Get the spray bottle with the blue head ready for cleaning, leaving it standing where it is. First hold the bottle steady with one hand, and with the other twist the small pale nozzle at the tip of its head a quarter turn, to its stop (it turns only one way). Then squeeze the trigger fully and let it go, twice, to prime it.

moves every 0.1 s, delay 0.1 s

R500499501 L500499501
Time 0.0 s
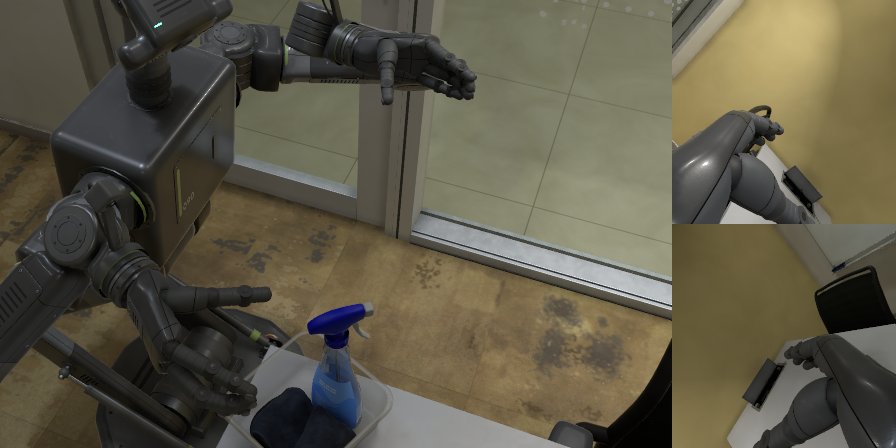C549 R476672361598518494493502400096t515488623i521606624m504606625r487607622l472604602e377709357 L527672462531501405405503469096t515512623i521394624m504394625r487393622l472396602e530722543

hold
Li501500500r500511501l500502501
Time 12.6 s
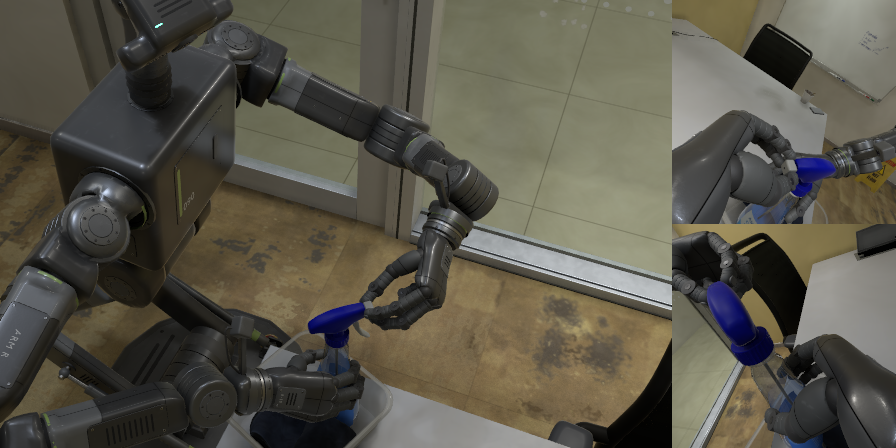C549 R496760410539553575589500454041t515521624i521574625m504580626r488581622l473574609e386719354 L509730415414542471468501595011t515464624i523438626m506438624r490459557l479460552e522746519

L499500503479500493500
L499500504474499491500
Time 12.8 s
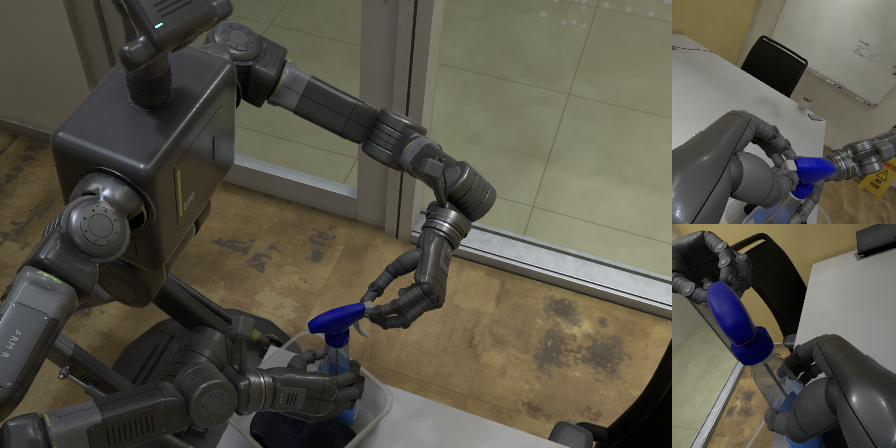C549 R496760410539553575589500454041t515521624i521574625m504580626r488581622l473574609e386719354 L509730415416542467468511594010t515464624i523438626m506438624r490459557l479460552e521749520

L499500504470499490500t501481493r500498499l500499499
L498501503468500490500
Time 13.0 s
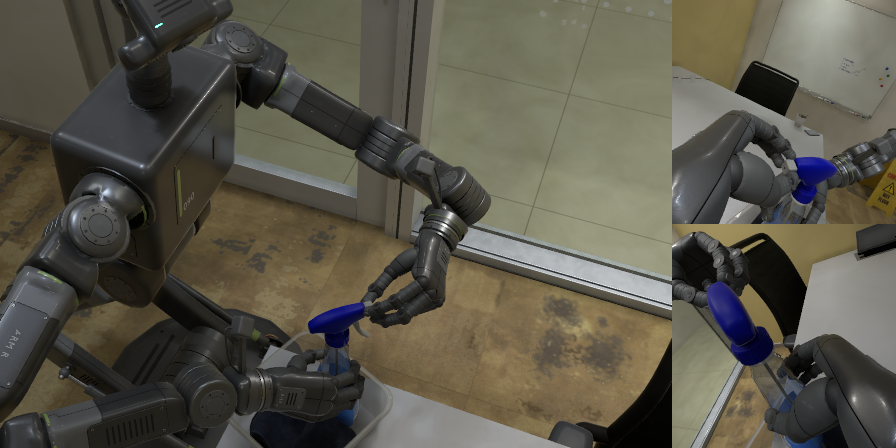C549 R496760410539553575589500454041t515521624i521574625m504580626r488581622l473574609e386719354 L509730415419541459469530590010t515464624i523438626m506438624r490458557l478459551e518755521

L498501503466500490500
L499501503466500489500
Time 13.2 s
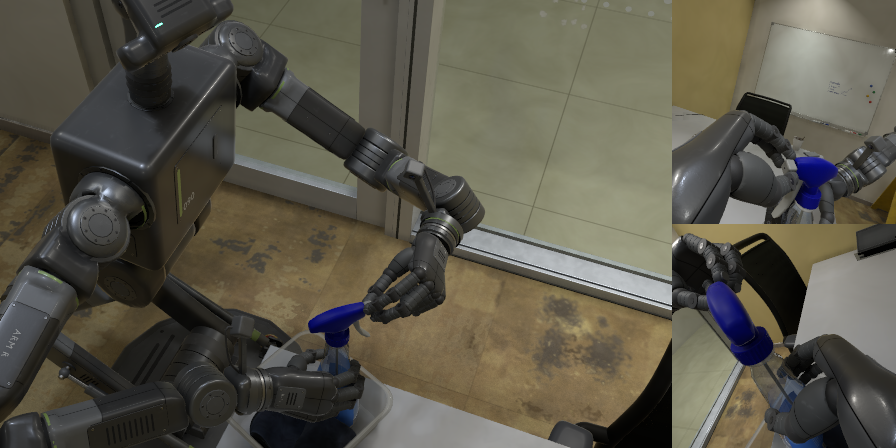C549 R496760411539553575589500454041t515521624i521574625m504580626r488581622l473574609e386719354 L509730415422537450472552581010t515464624i523438626m506438624r490457556l478458551e512763520

L499502503465500489500e469524479
L499502502466500489500e478514481
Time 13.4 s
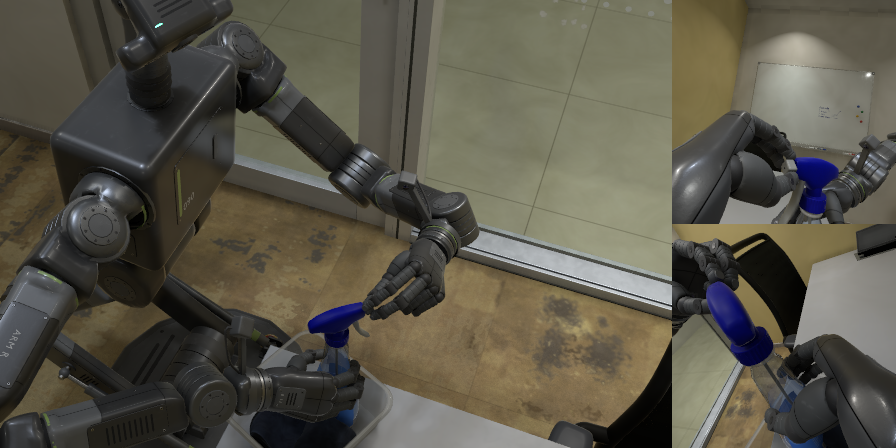C549 R496760410539553575589500454041t515521624i521574625m504580626r488581622l473574609e386719354 L509730415425529441477572566011t515464624i523438626m506438624r490457556l478458551e505770517

L499502502466499489500e487505484
L499502502468499489500e495497486
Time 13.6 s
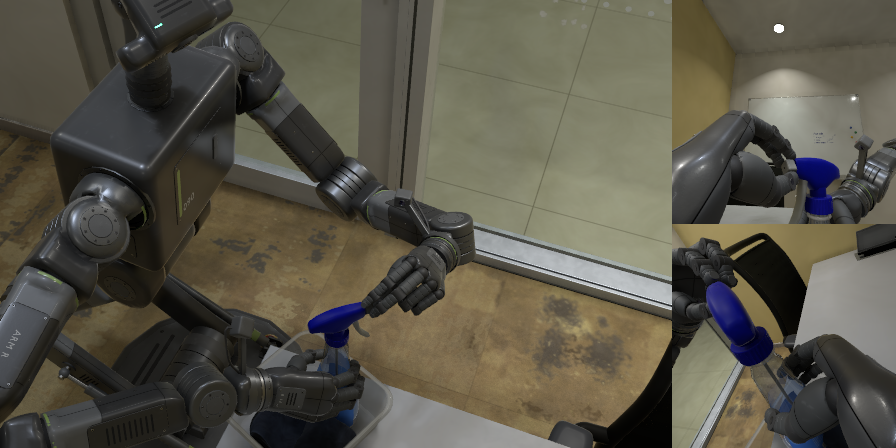C549 R496760410539553575589500454041t515521624i521574625m504580626r488581622l473574609e386719354 L509731415427520435483587546010t515464624i523438626m506438624r490457556l478458551e500774513

L499502501469499489500e501491484
L499501501471500490500e505487483
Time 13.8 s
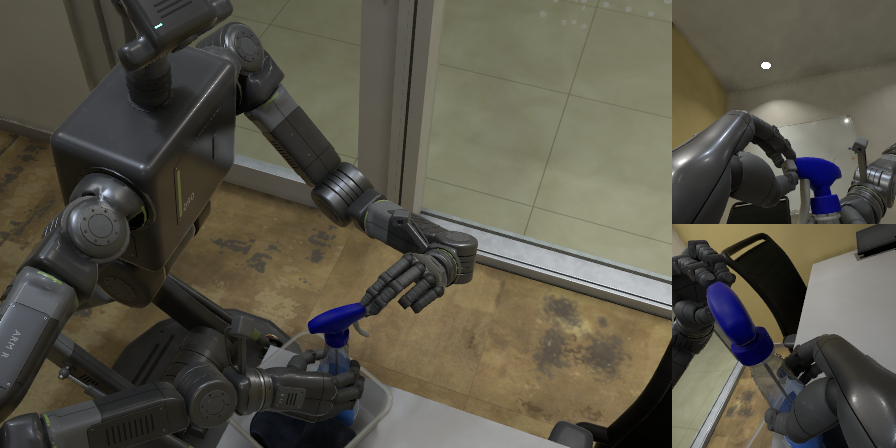C549 R496760410539553575589500454041t515521624i521574625m504580626r488581622l473574609e386719354 L509731415428510431490597524010t515464624i523438626m506438624r490457556l478458551e499774510

L499501501475500491500e507485483
L500501501479499493500e507484485
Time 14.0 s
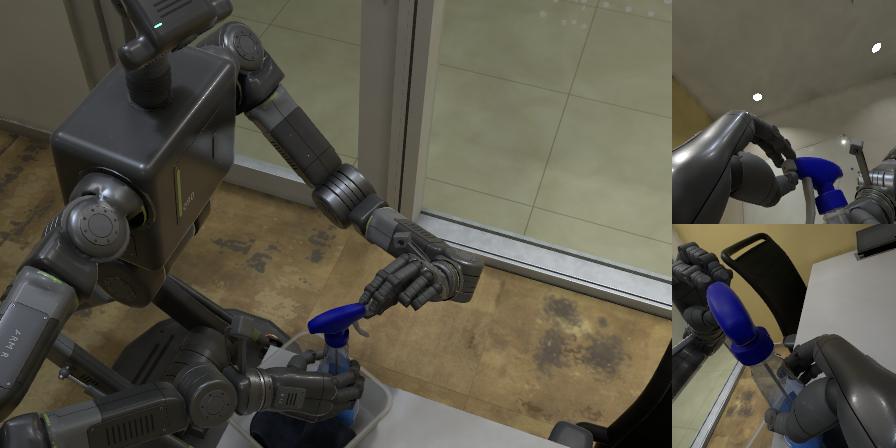C549 R496760410539553575589500454041t515521624i521574625m504580626r488581622l473574609e386719354 L509731415429500430497600503010t515464624i523438626m506438624r490457556l478458551e500771507

L500500501483499494500e507485487
L499500501488500496500t499482493i499514495
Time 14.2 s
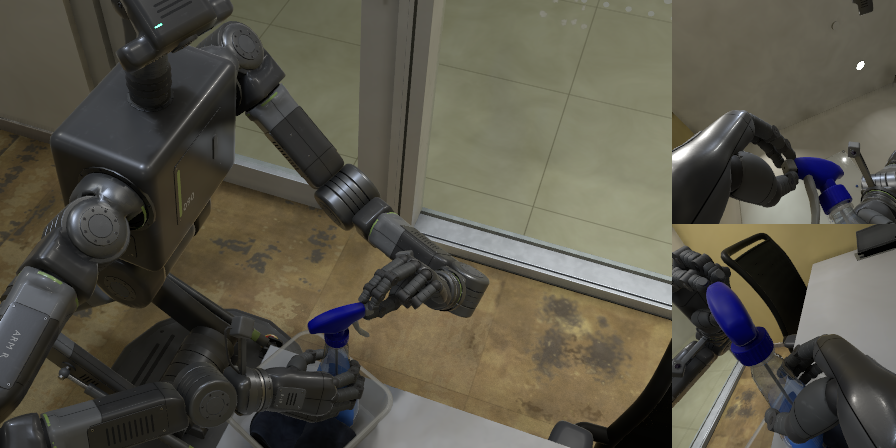C549 R496760410539553575589500454041t515521624i521574625m504580626r488581622l473574609e386719354 L509731415429493430503599487010t516464624i523438626m506439624r490457556l478458551e501768504

L499499501
hold
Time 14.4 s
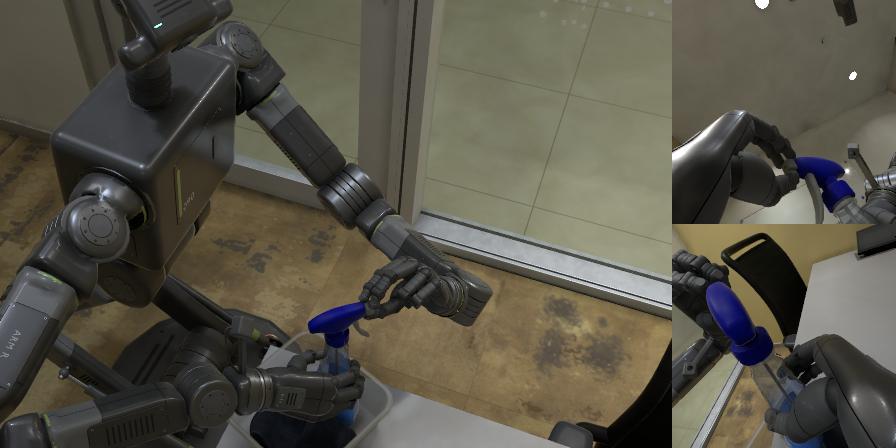C549 R496760411539553575589500454041t515521624i521574625m504580626r488581622l473574609e386719354 L509731415429488430506597478010t517464624i524437626m506439624r490457556l478458551e502766501

hold
Lt498486495i497510497m500504498
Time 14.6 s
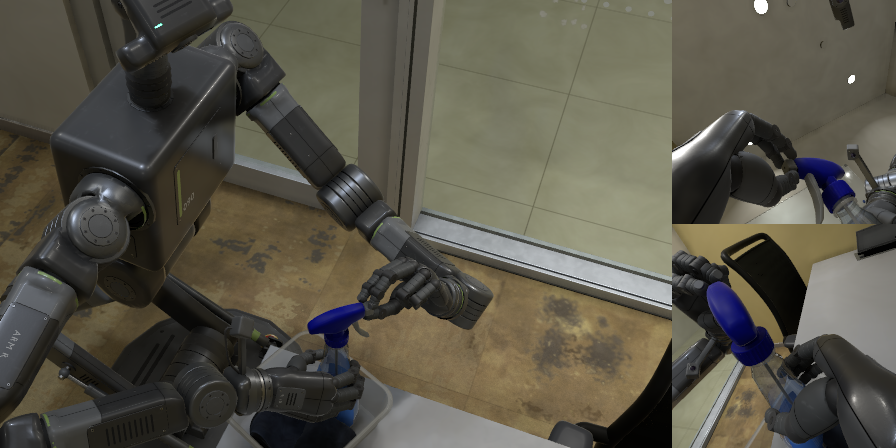C549 R496760410539553575589500454041t515521624i521574625m504580626r488581622l473574609e386719354 L509731415429488431506597477010t516464624i525438626m506439624r490457556l478458551e502765501

Lt500496499i499501500m500502499e504497502
Lt502501500i500496501m500500499
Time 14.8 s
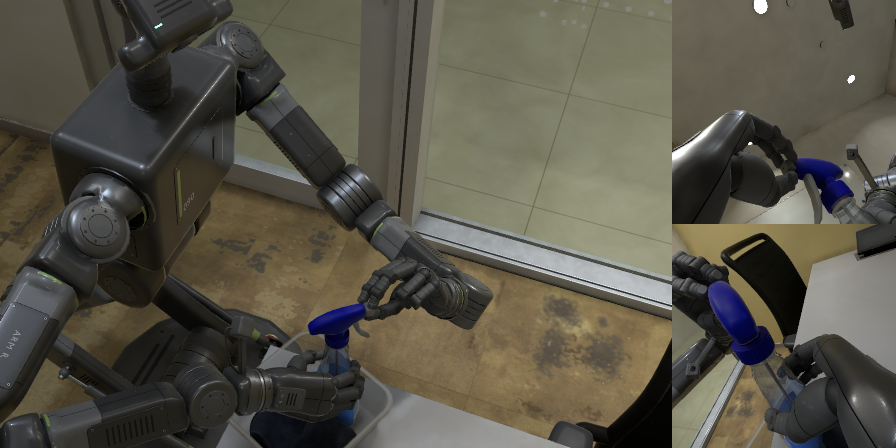C549 R496760410539553575589500454041t515521624i521574625m504580626r488581622l473574609e386719354 L509731415429488431506597477008t515463624i525441625m505439625r490457556l478458551e502765501

Lt502501500i501495501m500499500
Lt502502500i501495501m500498500
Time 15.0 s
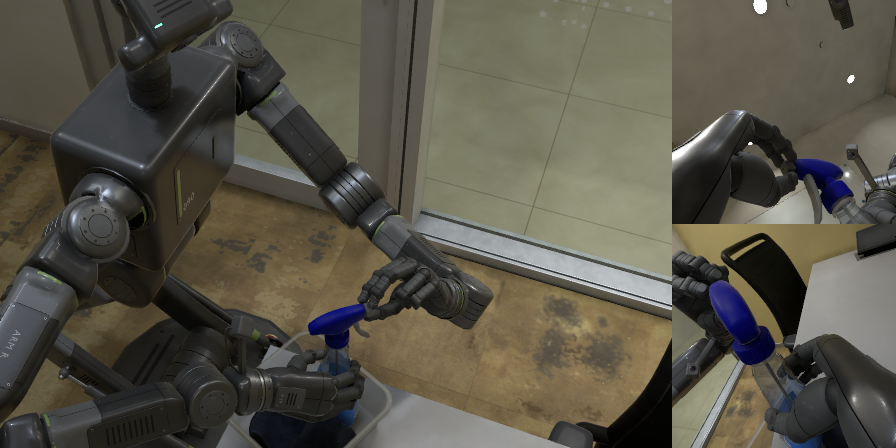C549 R496760410539553575589500454041t515521624i521574625m504580626r488581622l473574609e386719354 L509731415429488431506597477011t515465624i525440625m505438625r490457556l478458551e503765501

Lt501502500i500496500m500498500
Lt500507500i500495500m500495500r500501501l500501501
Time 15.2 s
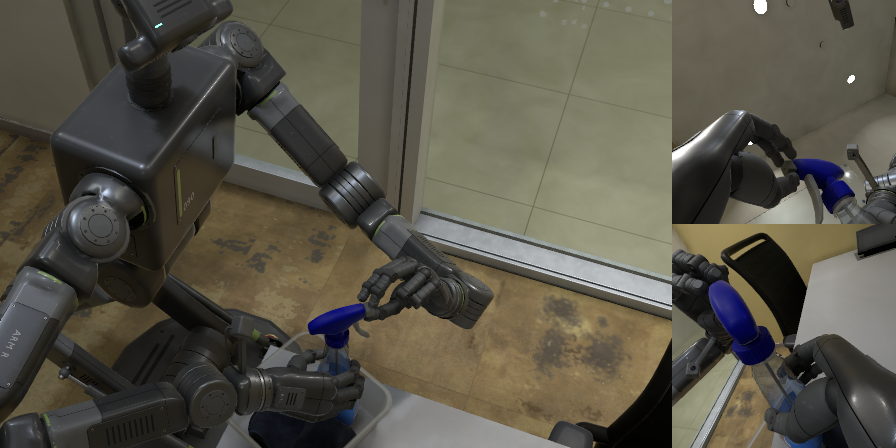C549 R496760410539553575589500454041t515521624i521574625m504580626r488581622l473574609e386719354 L509731415429488431506597477014t516466624i525436626m505437625r490457556l478458551e503765501

Lt499512500i499491499m500489500r500500503l501503503
Lt499516500i499487499m501484500r500501505l500501504
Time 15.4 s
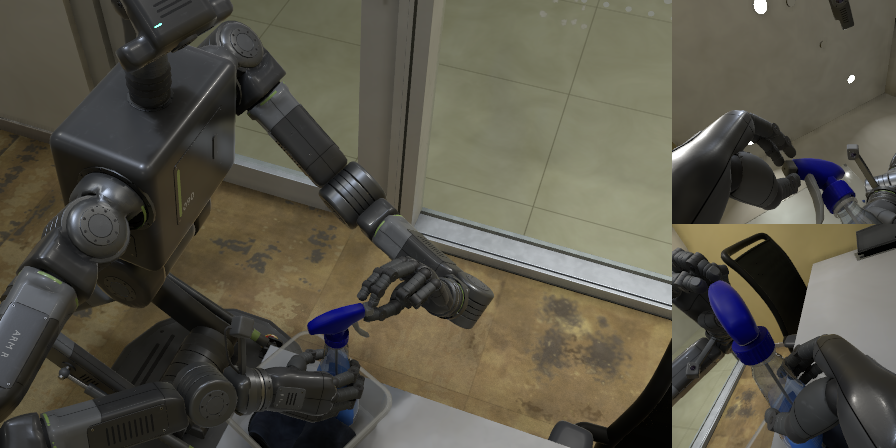C549 R496760410539553575589500454041t515521624i521574625m504580626r488581622l473574609e386719354 L509731415429488431506597477019t517468624i525433626m505435624r490457556l478459551e503765501

Lt499518500i499485500m501482501r500501503l500501503
Lt499519500i499484500m501482501r500503504l501500505
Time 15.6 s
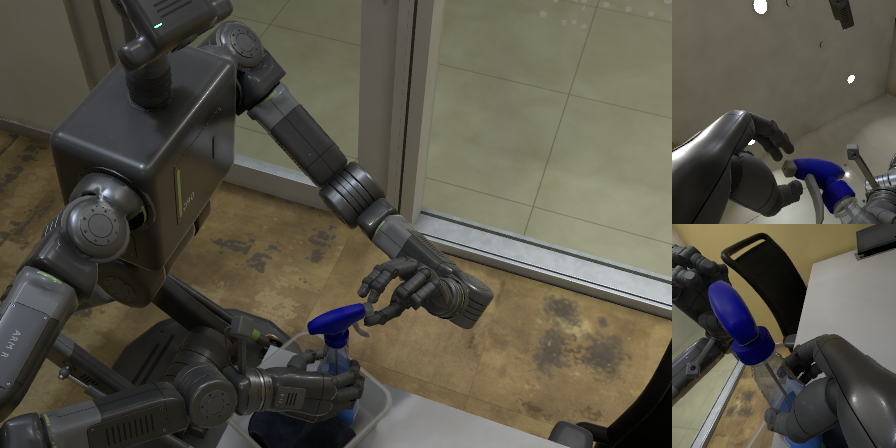C549 R496760410539553575589500454041t515521624i521574625m504580626r488581622l473574609e386719354 L509731415429488431506597477037t516478624i524426625m506425625r490458559l478460553e503765501

Lt500514500i500488500r500501504
Lt500508500m500495500r500501505l501500504
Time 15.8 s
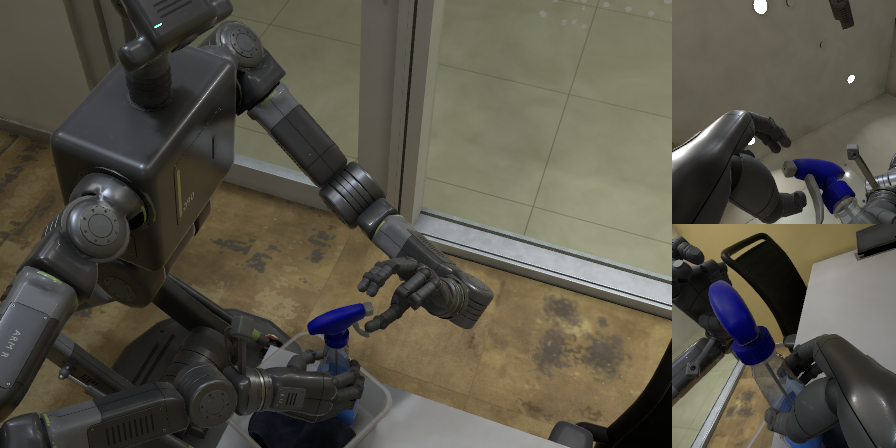C549 R496760410539553575589500454041t515521624i521574625m504580626r488581622l473574609e386719354 L509731415429488431506597477060t515490624i524415626m506413626r490459561l478461556e503765501

Lr500500502l500500502
L500499502i500499500r500500502
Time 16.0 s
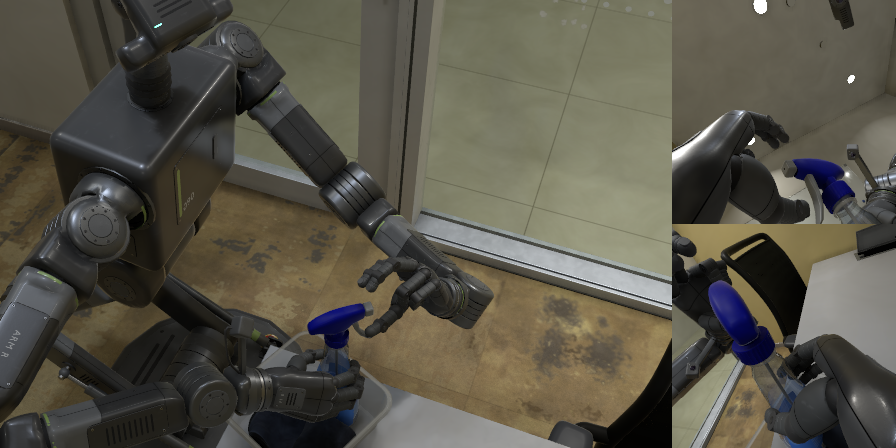C549 R496760410539553575589500454041t515521624i521574625m504580626r488581622l473574609e386719354 L509731415429488431506597477073t515497624i524409625m507408626r490460564l479461558e503765501

Le504498502
L501499502500500499500
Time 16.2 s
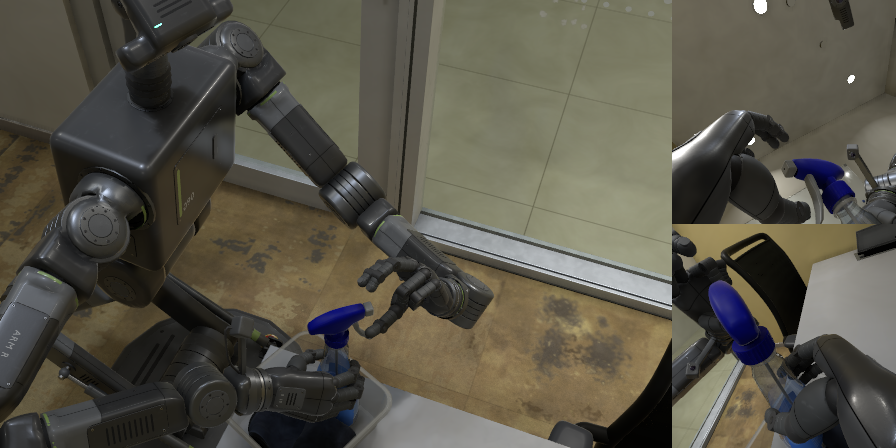C549 R496760410539553575589500454041t515521624i521574625m504580626r488581622l473574609e386719354 L509731415429488431506597477074t515498624i524409625m506408626r490460565l479461559e503765501

L503498503500499498500
L505498504499497496500e509494507
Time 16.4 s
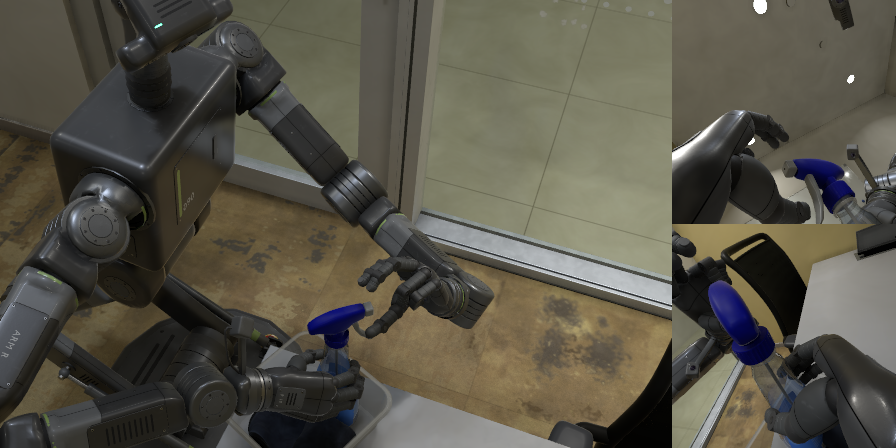C549 R496760410539553575589500454041t515521624i521574625m504580626r488581622l473574609e386719354 L509731415429489431506597477074t515498624i524409625m506408626r490460566l479461559e504764502

L504497505499495493500e513493512
L502496506499494490500
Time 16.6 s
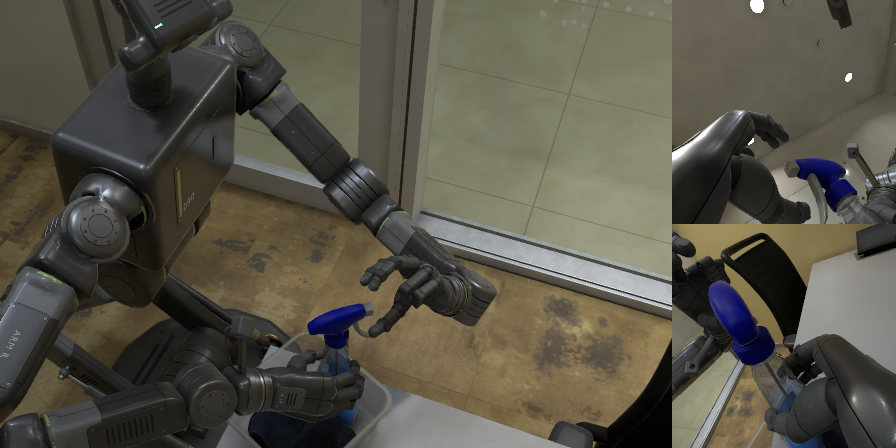C549 R496760410539553575589500454041t515521624i521574625m504580626r488581622l473574609e386719354 L510731415430490429509597477074t515498624i524409625m506408626r490460566l479461559e506763503

L499496506499492488500
L496496506498491486500e501506512
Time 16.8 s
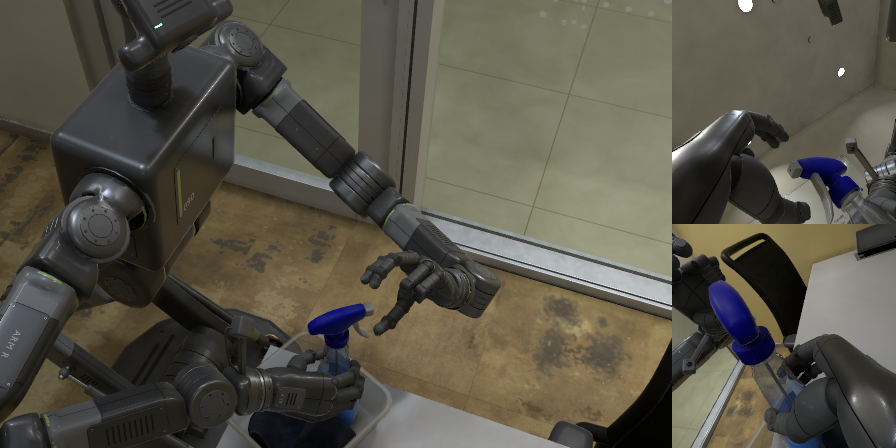C549 R496760410539553575589500454041t515521624i521574625m504580626r488581622l473574609e386719354 L511731416432495426517596477074t515498624i524409625m506408626r490460566l479461559e508762506

L495497506498490485500e498508511
L494498506499490484500e500507513
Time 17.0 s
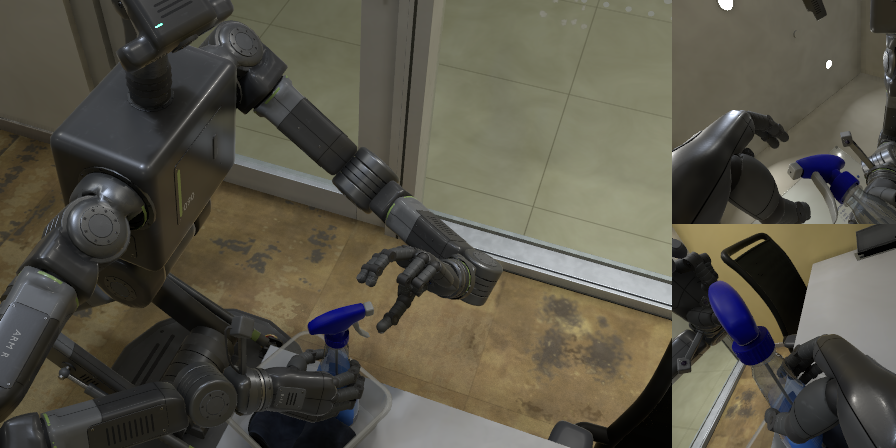C549 R496760410539553575589500454041t515521624i521574625m504580626r488581622l473574609e386719354 L511730417437500422528593478074t515498624i524409625m506408626r490460566l479461559e509763509

L494498506499490484500e503504516
L493500506498490485500e504503518
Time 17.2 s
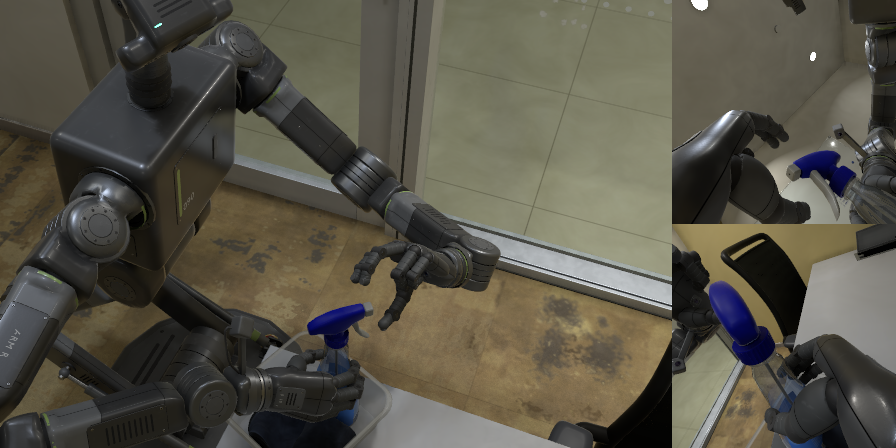C549 R496760410539553575589500454041t515521624i521574625m504580626r488581622l473574609e386719354 L510730418444507418540589480074t515498624i524409625m506408626r490460566l479461559e509765512

R500499501 L492500506498490485500e504503518
L491501505499490485500e504503518
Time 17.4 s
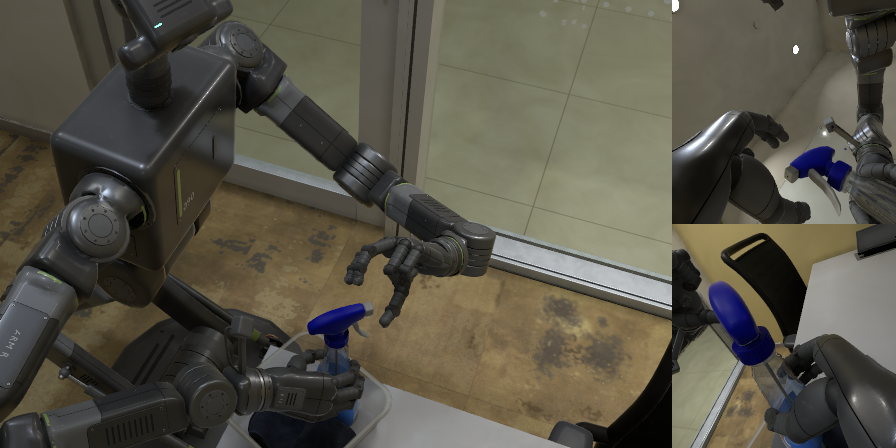C549 R496760410539553575589500454041t515521624i521574625m504580626r488581622l473574609e386719354 L509731418451512414552584482074t515498624i524409625m506408626r490460566l479461559e509765516

L491501505499491485500
Rt499511498m501496498 L492501505498491485500
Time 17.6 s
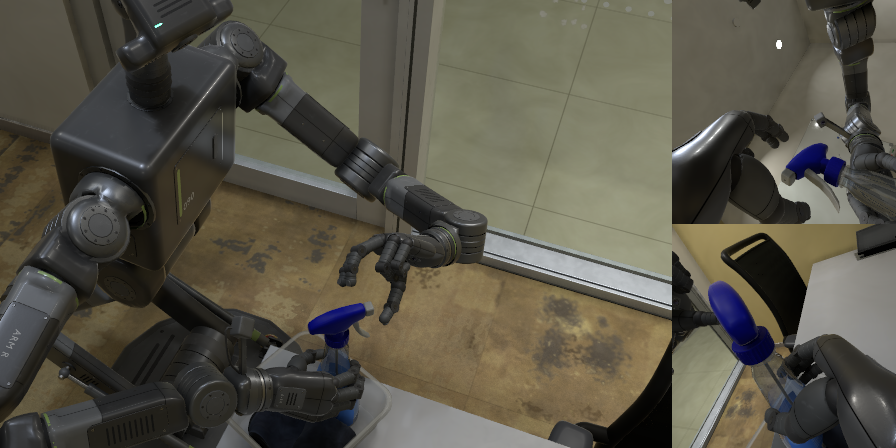C549 R496760410539553575589500454041t515521624i521574625m504580626r488581622l473574609e386719354 L507731419459517410562577486074t515498624i524409625m506408626r490460566l479461559e510766520

L492502505498490485500
L491503504499490485500
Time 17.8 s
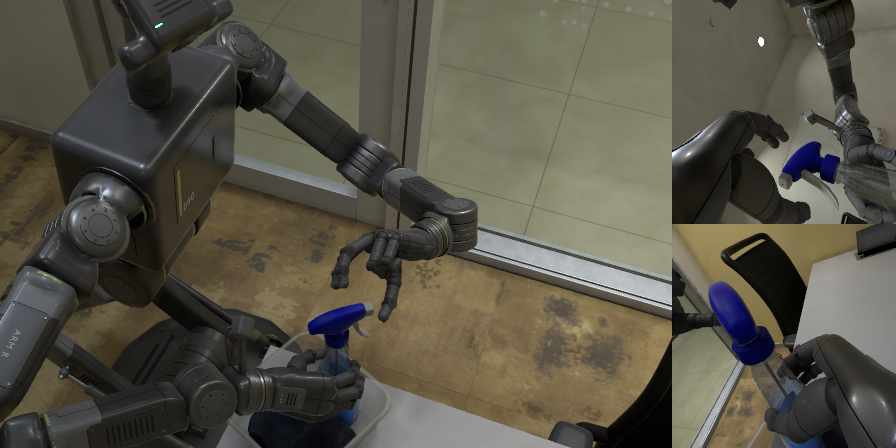C549 R496760410539553575589500454041t515521624i521574625m504580625r488581622l473574609e386719354 L506732420468520407571570490074t515498624i524409625m506408626r490460566l479461559e511767524

L491504504499490485500
L491504504499490484500
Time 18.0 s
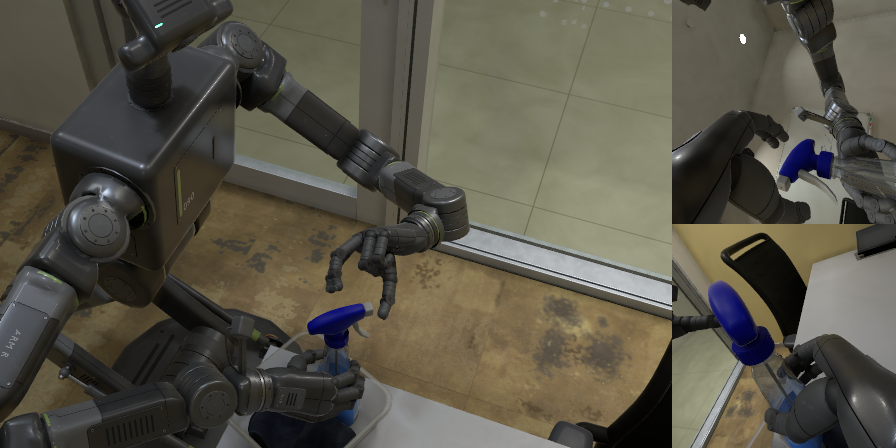C549 R496760410539553575589500454041t515521624i521574625m505580625r488581622l473574609e386719354 L504733420477522405579561495074t515498624i524409625m506408626r490460566l479461559e511767527

L491505503499490484500e504497517
L491506503499491485500e504496517
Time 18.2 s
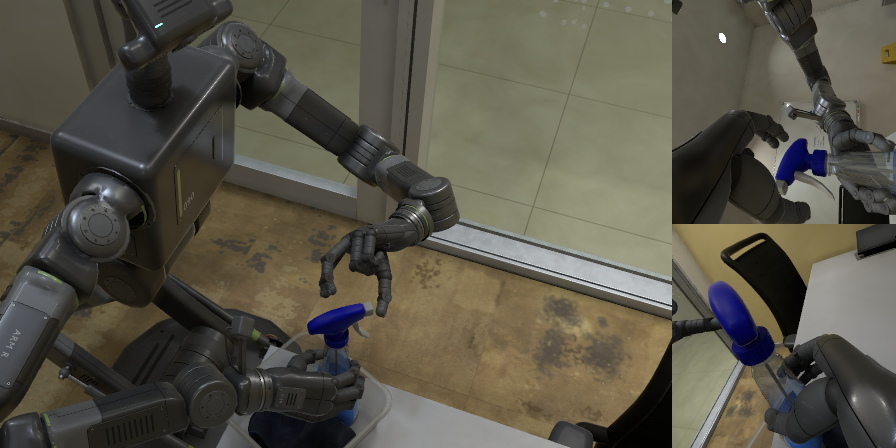C549 R496760410539553575589500454041t515521624i521574625m505580625r488581622l473574609e386719354 L503734421487524404586552501074t515498624i524409625m506408626r490460566l479461559e511767531

L491506502498491485500e503497516
L492507502498490485500
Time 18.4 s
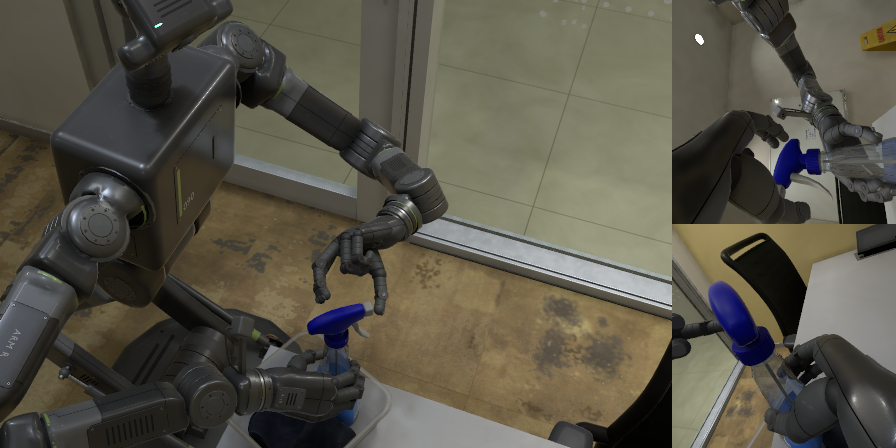C549 R496760410539553575589500454041t515521624i521574625m505580625r488581622l473574609e386719354 L502735421497524403591542507074t515498624i524409625m506408626r490460566l479461559e512766535

L492508501499490485500
L493508499499491485500
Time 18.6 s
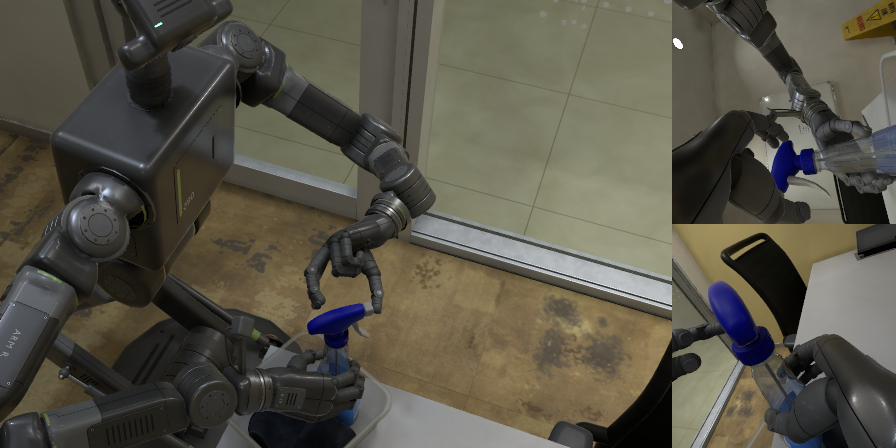C549 R496760410539553575589500454041t515521624i521574625m505580625r488581622l473574609e386719354 L500737421507523403594531514074t515498624i524409625m506408626r490460566l479461559e513766538

L493509497499491485500
L494511495499490485500
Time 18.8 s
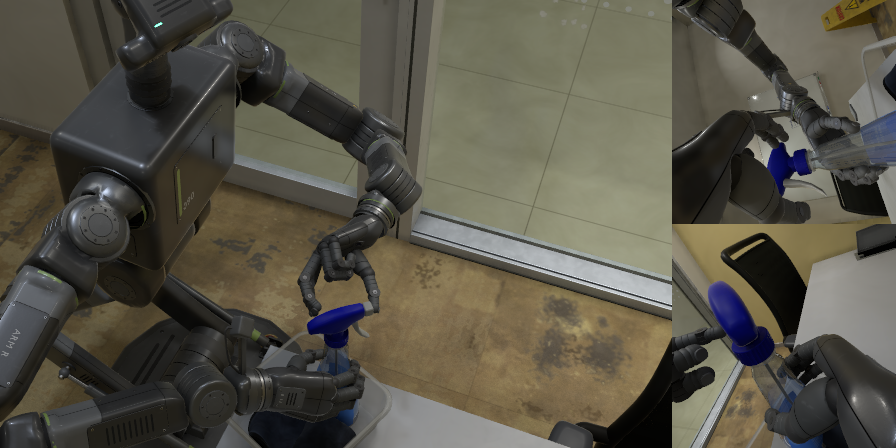C549 R496760410539553575589500454041t515521624i521574625m505580625r488581622l473574609e386719354 L499739421516521404596521520074t515498624i524409625m506408626r490460566l479461559e513765540

L496510491499491487500
L499508488499493489500
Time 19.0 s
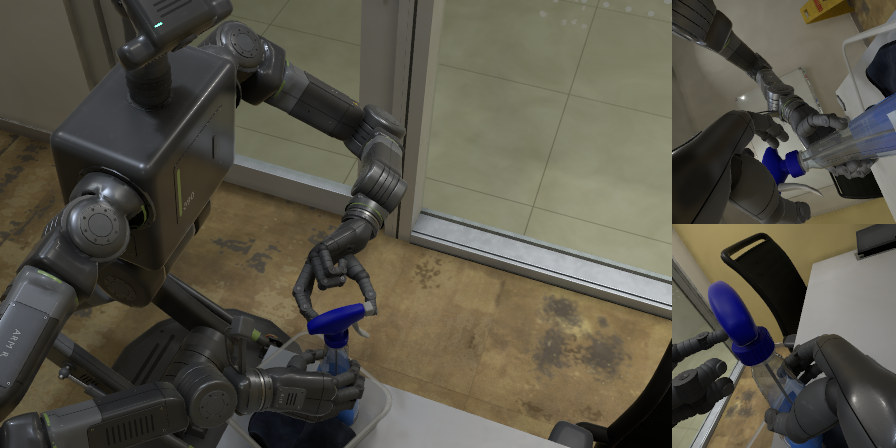C549 R496760410539553575589500454041t515521624i521574625m505580625r488581622l473574609e386719354 L498741419525518405596510527074t515498624i524409625m506408626r490460566l479461559e514764541

L502507486499496493500
L503505486499498496500
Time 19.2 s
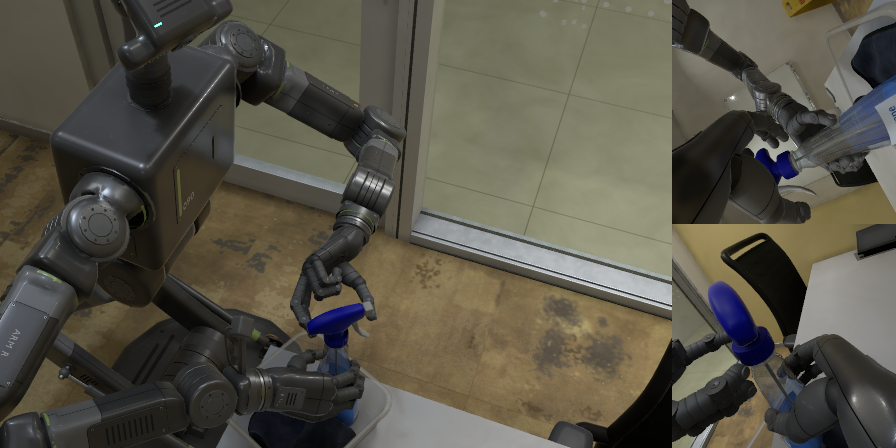C549 R496760410539553575589500454041t515521624i521574625m505580625r488581622l473574609e386719354 L498743417531516406595503532074t515498624i524409625m506408626r490460566l479461559e514764539

L503502491
hold
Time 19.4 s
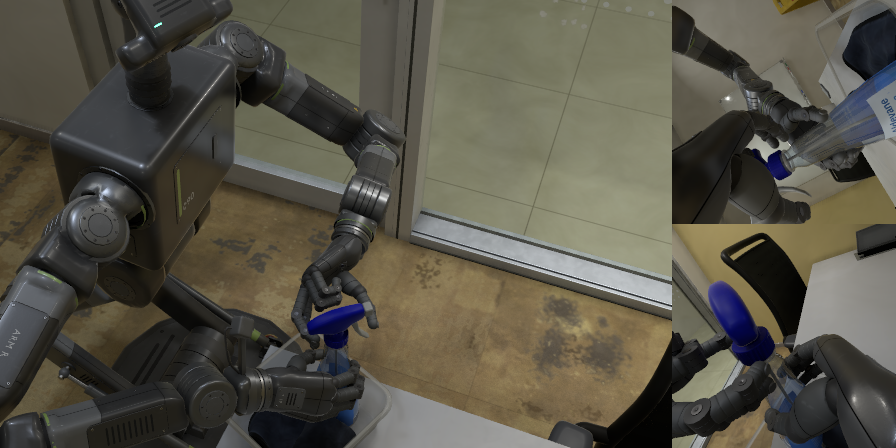C549 R496760410539553575589500454041t515521624i521574625m505580625r488581622l473574609e386719354 L499744413533514407594500534074t515498624i524409625m506408626r490460566l479461559e513765537

hold
hold
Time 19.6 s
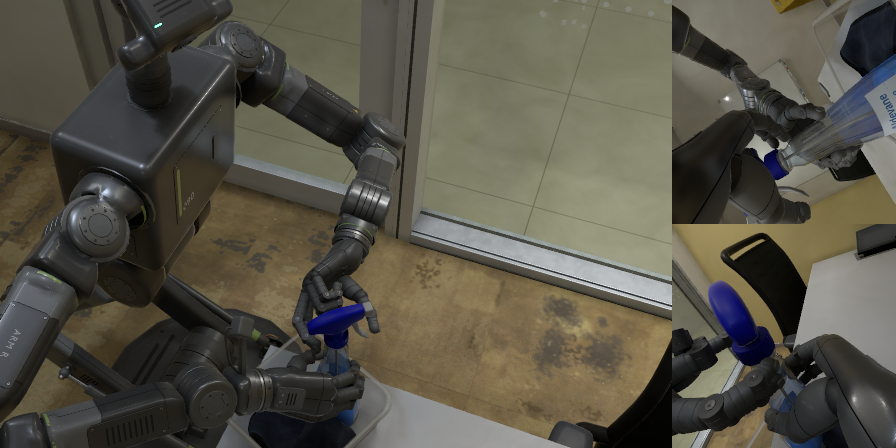C549 R496760410539553575589500454041t515521624i521574625m505580625r488581622l473574609e386719354 L499745412534514407594500534074t515498624i524409625m506408626r490460566l479461559e513765536

Rt500512498m500497500r500498499 Lt500495500i500505500m500505500
hold
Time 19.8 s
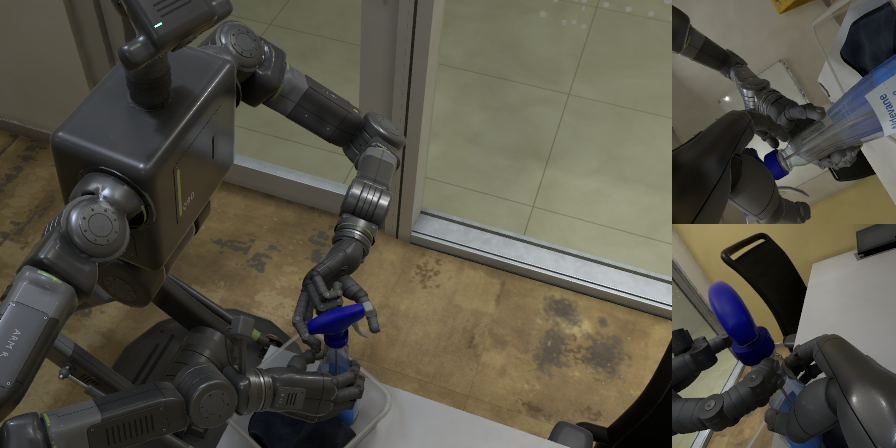C549 R496760410539553575589500454041t515521624i521574625m505580625r488581622l473574609e386719354 L499745413534514407594500534074t515498624i524409625m506408626r490460566l479461559e513765536

L499500501t500495500i500505500m500505500
Lt500495500i500505500m500505500
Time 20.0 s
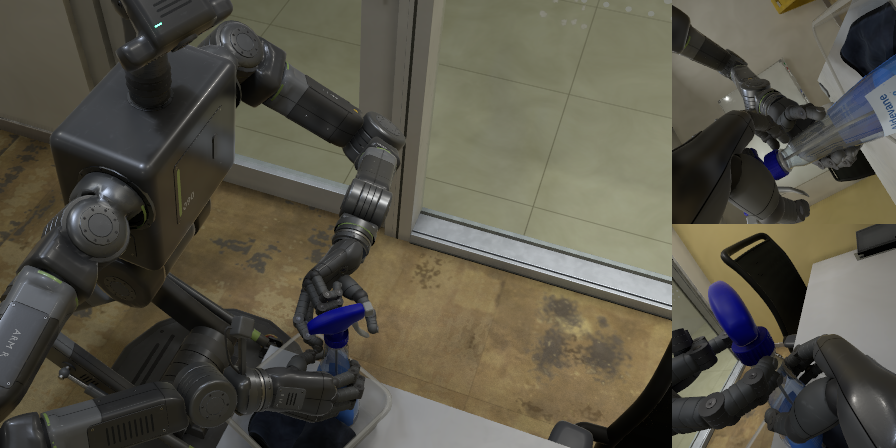C549 R496760410539553575589500454041t515521624i521574625m505580625r488581621l473574609e386719354 L499745413534514407594500534067t515494624i524412625m506412626r490460566l479461559e513765536

L499499501i500505500m500505500
Lt500501500i500505500m500505500
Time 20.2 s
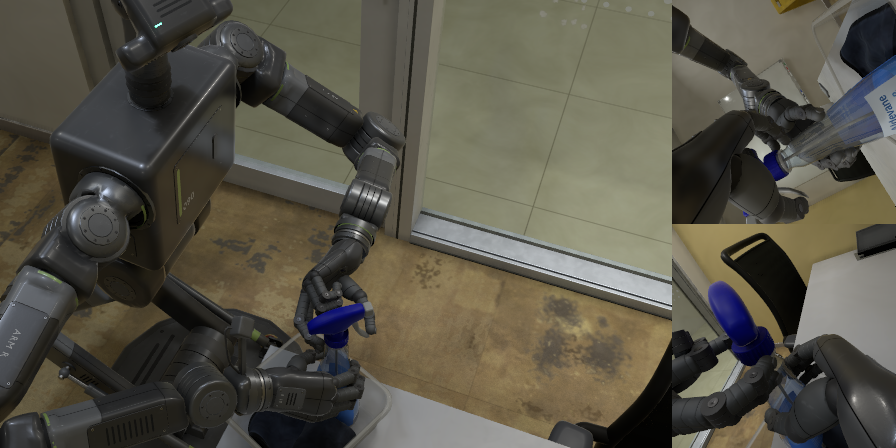C549 R496760410539553575589500454041t515521624i521574625m505580625r488581621l473574609e386719354 L499745413534514407594500534062t515492624i524415625m506415626r490460566l479461559e513765536

Li500505500m500500499
Li500505500
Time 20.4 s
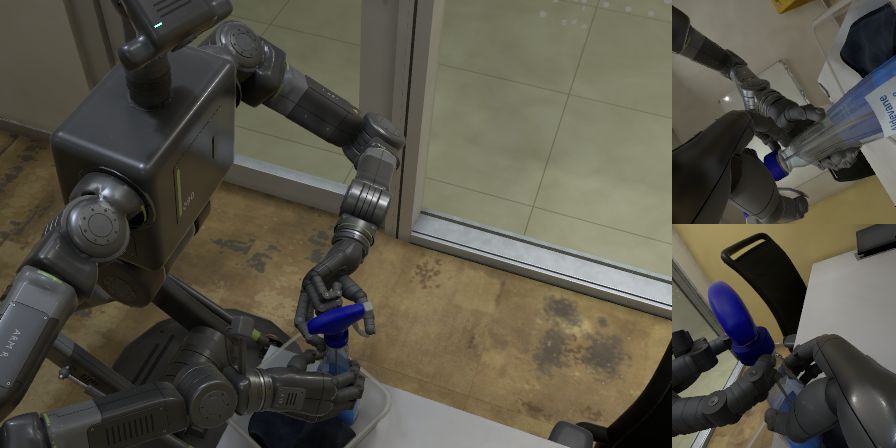C549 R496760410539553575589500454041t515521624i521574625m505580625r488581621l473574609e386719354 L499745413534514407594500534060t515492624i524418625m506416626r490460566l479461559e513765536

Lt500499500i499500500m500501500
Lt501488500i499505500m500507500r500500499l500500499
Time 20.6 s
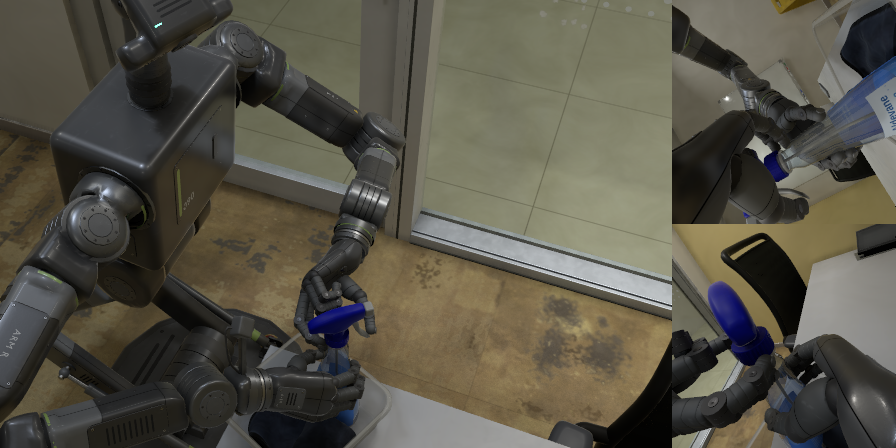C549 R496760410539553575589500454041t515521624i521574625m505580625r488581621l473574609e386719354 L499745413533514407594500534060t515494624i524420626m506416625r490460566l479461559e513765536

Lt501476497i499510498m500512498r500500497l500500497
Lt502468495i499515498m499515497l501500497
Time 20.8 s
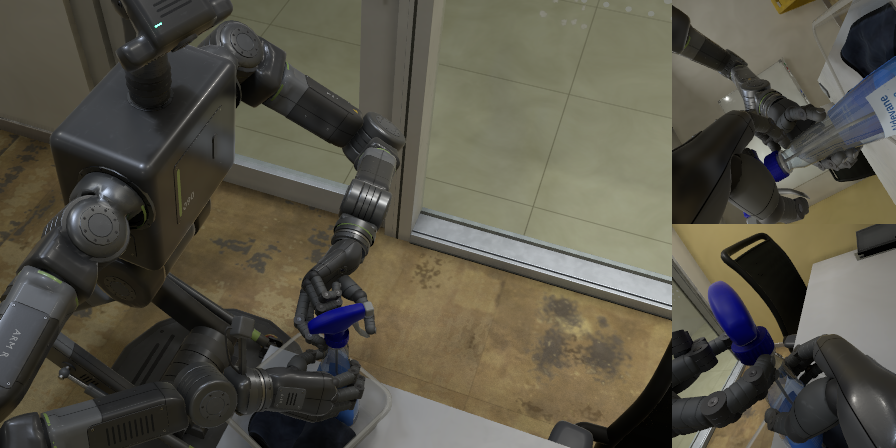C549 R496760410539553575589500454041t515521624i521574625m505580625r487581621l473574609e386719354 L499745413533514407594500534058t515492624i523420626m507417625r490460566l479461559e513765536

Lt502471495m499515496r500500497
L499499500t501473494i499519496m499519495r500500497l501499498
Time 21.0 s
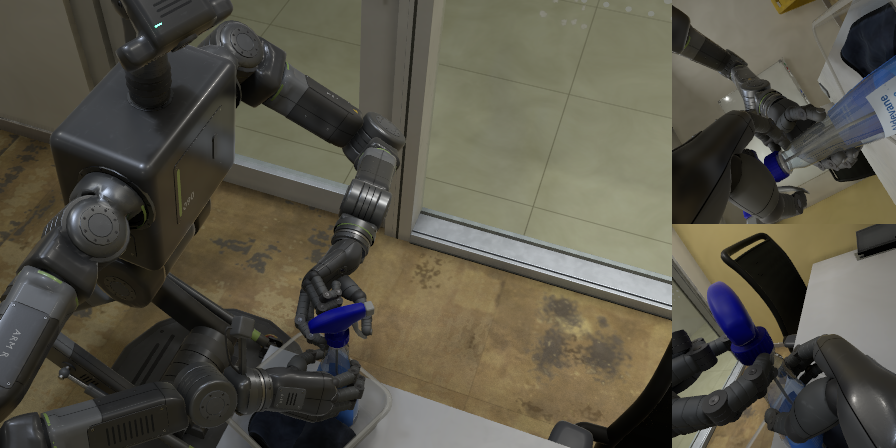C549 R496760410539553575589500454041t515521624i521574625m505580625r487581621l473574609e386719354 L499745412533514407594500534048t516484624i523423625m506419625r490460564l479461557e513765536

L498499500t499477494i499520496m500521495l501500498
L498499501t499478494i499519496r500500497l500500498
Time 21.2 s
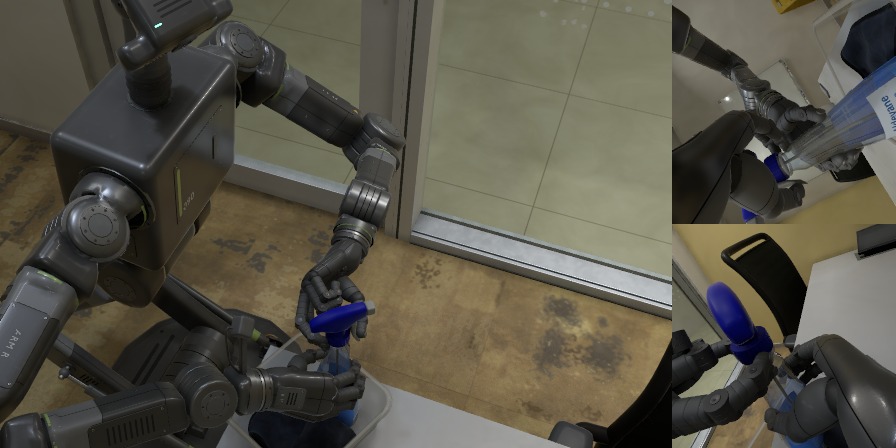C549 R496760411539553575589500455041t515521624i521574626m505581625r487581621l473574609e386719354 L499745412533514407594500534039t517478624i523426625m506422624r490460562l479460556e513765535

L498498501t498478494i499516497l500500498
L498499501t498476493i499514496r500499497l500500498
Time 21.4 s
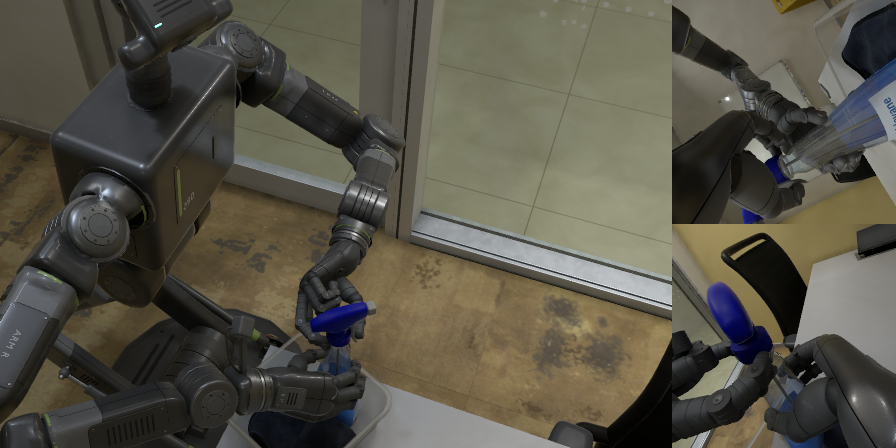C549 R496760411539553575589500455042t516521624i521575626m505581625r487581621l473574609e386719354 L498745412533514407594500534036t517479624i523430625m506426625r490460561l479460555e513765535

Lm499514496l500499498
L499499501
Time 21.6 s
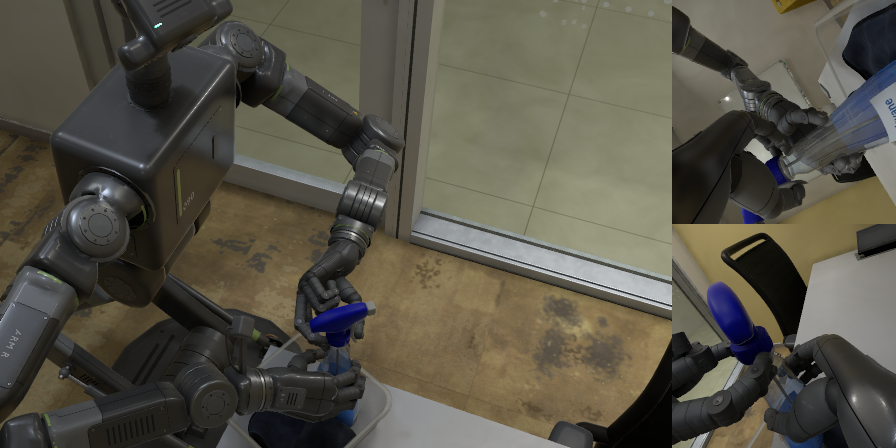C549 R496760411539553575589500454042t516521624i521575626m505581625r487581621l473574609e386719354 L498745412533514407594500534036t517480624i523431625m507427625r490460559l479460553e513765535

Lt498475493i499513497r500499498l500499499
L500498501
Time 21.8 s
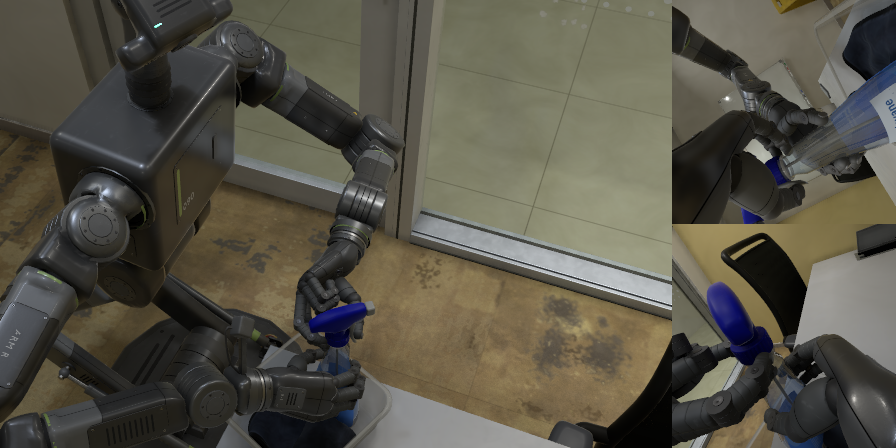C549 R496760410539553575589500454042t516521624i521575626m505581625r487581621l473574609e386719354 L497745412533514407594500534036t517480624i523431625m506427625r490459558l479459552e513765535

hold
Lt497475493r499499499l500499499
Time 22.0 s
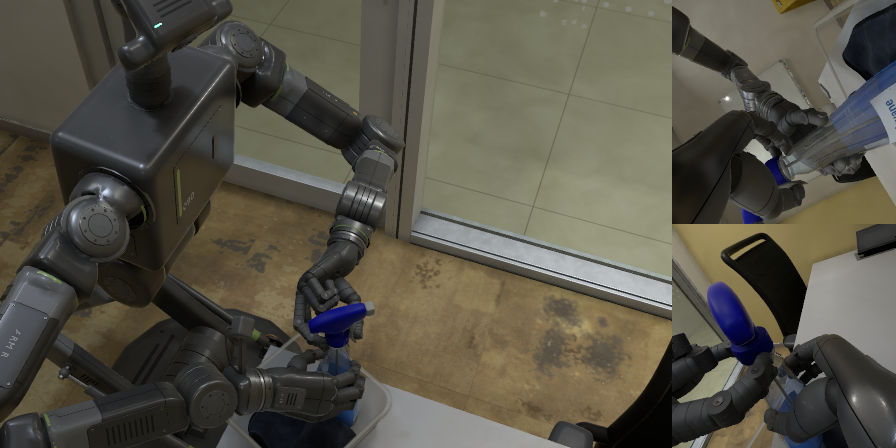C549 R496760410539553575589500454042t516521624i521575626m505581625r487581621l473574609e386719354 L497745412533514407594500534036t517480624i523431625m506427625r490458557l478459552e513765535

hold
hold
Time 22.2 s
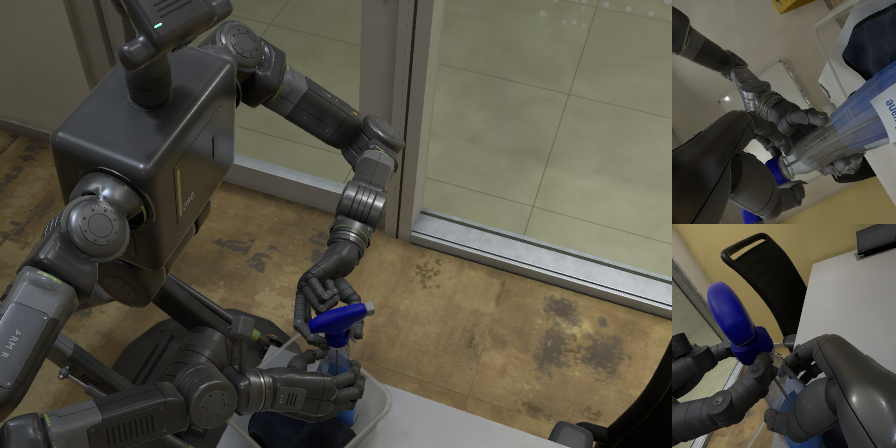C549 R496760410539553575589500454042t516521624i521575626m505581625r487581621l473574609e386719354 L497745412533514407594500534036t517480624i523431625m506427625r490458556l478459551e513765535

hold
hold
